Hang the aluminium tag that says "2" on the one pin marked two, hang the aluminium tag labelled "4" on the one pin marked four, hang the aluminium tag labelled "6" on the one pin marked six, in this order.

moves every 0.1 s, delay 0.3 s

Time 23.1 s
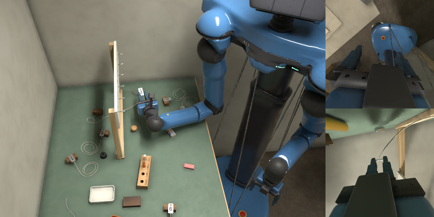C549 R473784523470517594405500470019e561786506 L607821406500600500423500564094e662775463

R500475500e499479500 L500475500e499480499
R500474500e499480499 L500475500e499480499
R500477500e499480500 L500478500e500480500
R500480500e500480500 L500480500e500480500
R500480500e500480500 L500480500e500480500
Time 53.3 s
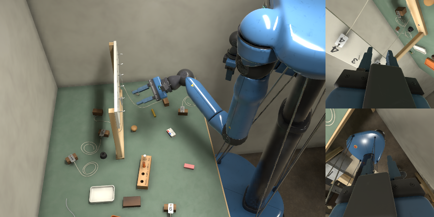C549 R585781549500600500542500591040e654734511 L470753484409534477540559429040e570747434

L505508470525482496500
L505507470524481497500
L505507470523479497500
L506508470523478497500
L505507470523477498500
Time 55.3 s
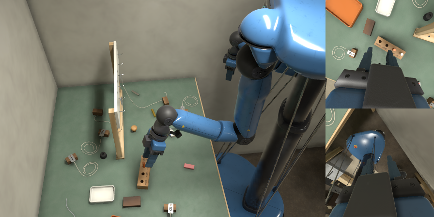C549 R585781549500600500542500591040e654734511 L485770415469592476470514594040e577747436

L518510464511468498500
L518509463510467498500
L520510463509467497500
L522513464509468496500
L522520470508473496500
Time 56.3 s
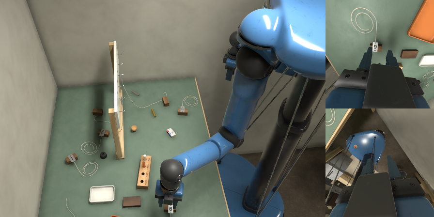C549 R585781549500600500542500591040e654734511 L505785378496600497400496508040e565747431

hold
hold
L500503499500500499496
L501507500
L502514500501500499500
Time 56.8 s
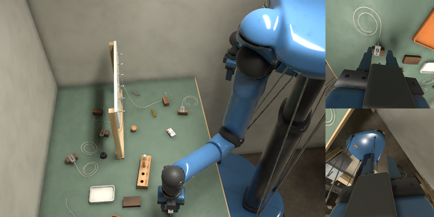C549 R585781549500600500542500591040e654734511 L506789377497600498400497504040e565747431

L503519500502500498500
L502519499
L500518499
L500514500
L500508500500500500464
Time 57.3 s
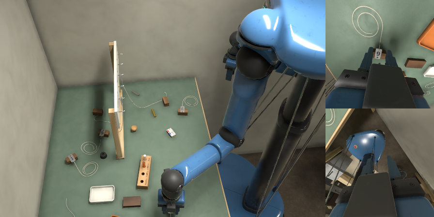C549 R585781549500600500542500591040e654734511 L507795377500600500400500504036e565747431

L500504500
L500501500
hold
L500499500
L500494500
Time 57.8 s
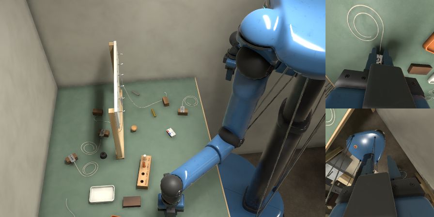C549 R585781549500600500542500591040e654734511 L507802377500600500400500504019e565747431

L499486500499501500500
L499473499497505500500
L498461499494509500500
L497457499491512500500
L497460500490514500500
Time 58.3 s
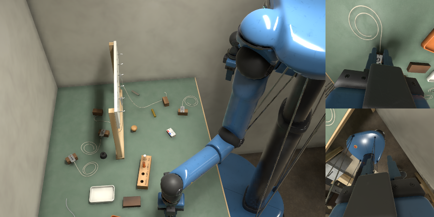C549 R585781549500600500542499591040e654734511 L507799377500600499400500505019e565747431

L497472500492512500500
L498484500494508500500
L499493500
L500498500
hold
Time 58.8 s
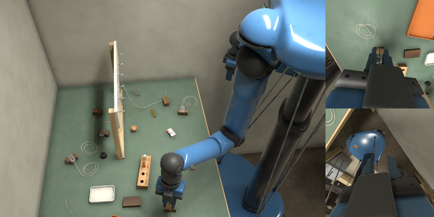C549 R585781549500600500542500591040e654734511 L505779376497599484403501526019e566747432

hold
L500495500498503500500
L499489500496507500500
L499479500493512500500
L498471500490516500500
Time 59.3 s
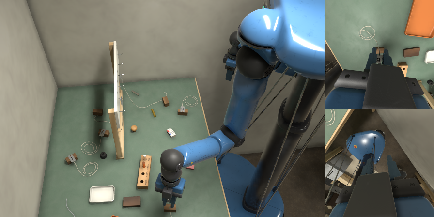C549 R585781549500600500542499591040e654734511 L505777376497598482404502529019e566747433

L497466500487521499500
L496465500485524497500
L496467500485525495500
L495470500485526492500
L495473501485525489500
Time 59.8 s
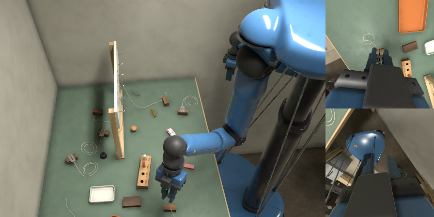C549 R585781549500600500542499591040e654734511 L504764376491594468415509552019e568747434

L495476502484522488500
L495475502483519487500
L495474502483516487500
L494472502482512489500
L493470502481509492500
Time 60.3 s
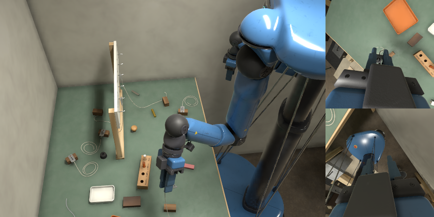C549 R585781549500600500542499591040e654734511 L502748377485584447452540578019e568747435

L493468503481507494500
L494467505481505495500
L494466508481503496500
L495466512482503496500
L495466517481503497500
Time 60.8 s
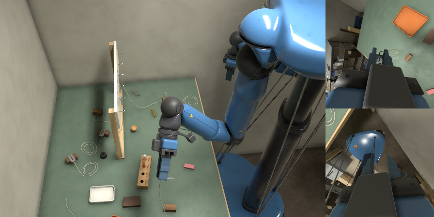C549 R585781549500600500542499591040e654734511 L498731378485563424479573565019e566747434

L495466522481504497500
L494468530482506496500
L493471538483508495500
L492478545484510494500
L491487550487513492500
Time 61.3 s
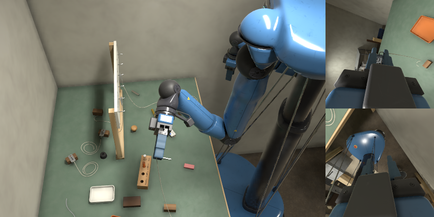C549 R585781549500600501542499591040e654734511 L495712387482534407488593536019e564747436

L490495552490515490500
L489501552492515488500
L489506553494516487500
L490508553495517487500
L490510553496517486500
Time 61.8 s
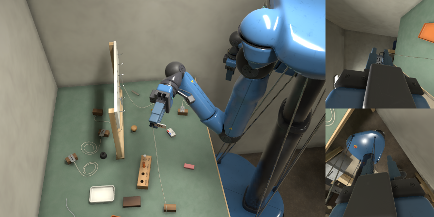C549 R585781549500600501542499591040e654734511 L491702413465511407506599510019e565747437

L490510554496517486500
L490509555496517486500
L491510555494517486500
L491511554492516487500
L490511554490516489500
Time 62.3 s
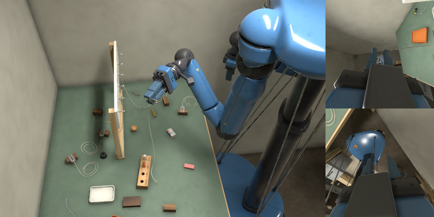C549 R585781549500600501542499591040e654734511 L486705443440514421531595493019e563746442

L489513553488515490500
L489515552485514491500
L489517552483514492500
L489519551482514493500
L489522550481513494500
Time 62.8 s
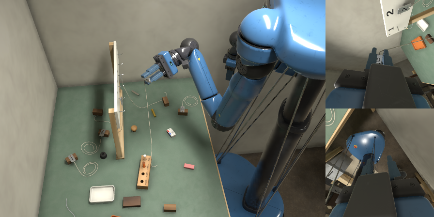C549 R585781549500600500542499591040e654734511 L482711473423516438546582465019e560745451

L489524550480513495500
L489526549480513495500
L490527548480512495500
L491528548480512495500
L491529547481513495500
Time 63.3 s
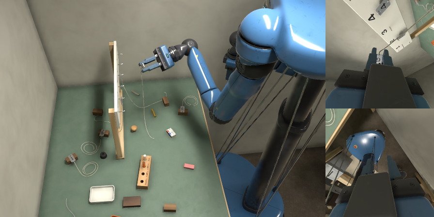C549 R585781549500600500542499591040e655734511 L476721501411506454541557428019e559743459

L490530547481513495500
L489530546481513495500
L486528541483513495500
L483524533486511496500
L484515517492506497500
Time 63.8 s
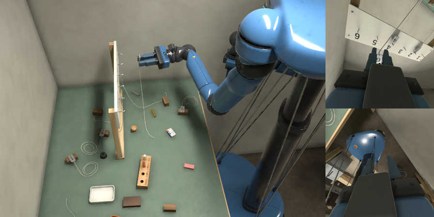C549 R585781549500600500542499591040e655734511 L472736528403499475525521405019e557740468

L487506503498502498500
L492502497
hold
L500500499
hold
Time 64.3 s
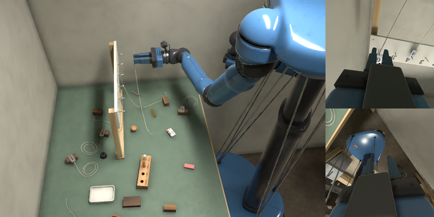C549 R585781549500600500542500591040e654734511 L465745542401500490510500401019e553736475

hold
hold
hold
L497500499
L494499499
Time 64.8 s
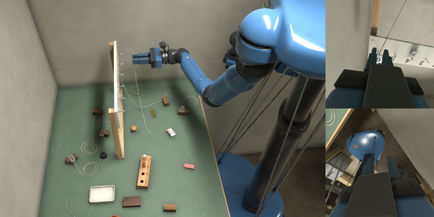C549 R585781549500600500542500591040e654734511 L464745542401500490510500401019e553736475

L489498499
L485498499
L483499498
L484500498
L488500498
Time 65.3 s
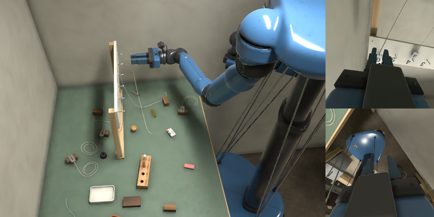C549 R585781549500600500542500591040e654734511 L461745542401500490510500401019e552736475

L491499499
L492500499
L492501499
L493501499
L493501499
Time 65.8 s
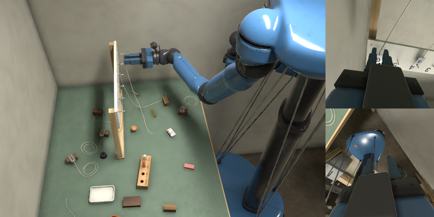C549 R585781549500600500542500591040e654734511 L453745541401500490510500401019e548734476

L494501499
L495501499
L497500500
hold
hold
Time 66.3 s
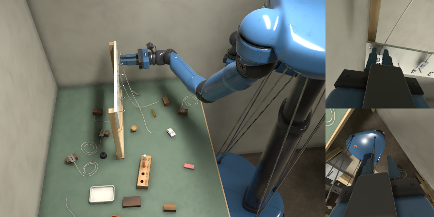C549 R585781549500600500542500591040e654734511 L449746540401500490510500401019e546733477

hold
L500500500500500500521
hold
hold
hold
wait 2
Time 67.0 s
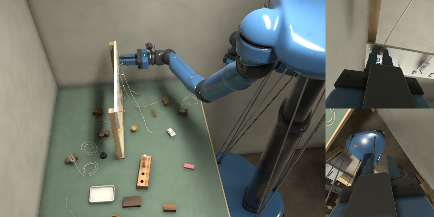C549 R585781549500600500542500591040e654734511 L449746540401500490510500401019e546733478

L503500500
L508500500
L517500501
L528499503
L538499504
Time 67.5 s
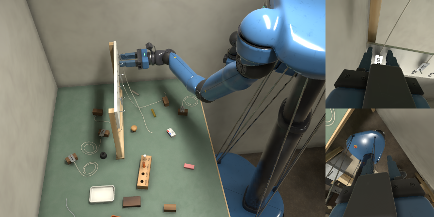C549 R585781549500600500542500591040e654734511 L449746540401500490510500401040e546733478

L544499505
L544500505
L540500505
L531500504
L520500502
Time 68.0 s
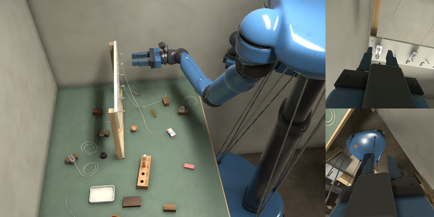C549 R585781549500600500542500591040e654734511 L466746542401500490510500401040e554737474

L510500501
L503500500
hold
hold
L500500500
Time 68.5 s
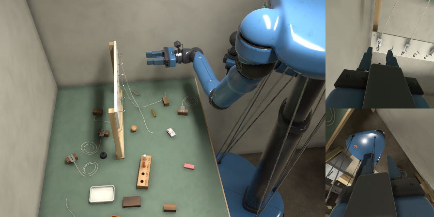C549 R585781549500600500542500591040e654734511 L481746544401500490510500401040e560738473

hold
hold
hold
hold
hold
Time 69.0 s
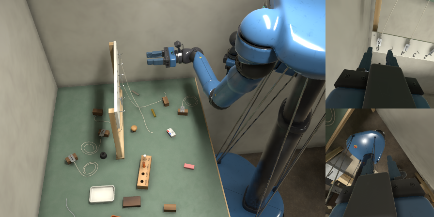C549 R585781549500600500542500591040e654734511 L481746544401500490510500401040e559738473

hold
hold
hold
hold
hold
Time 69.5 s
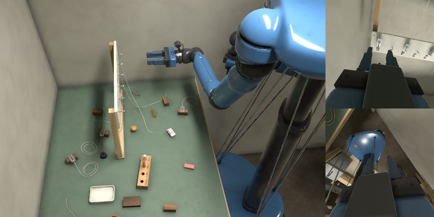C549 R585781549500600500542500591040e654734511 L481746544401500490510500401040e559738473

done
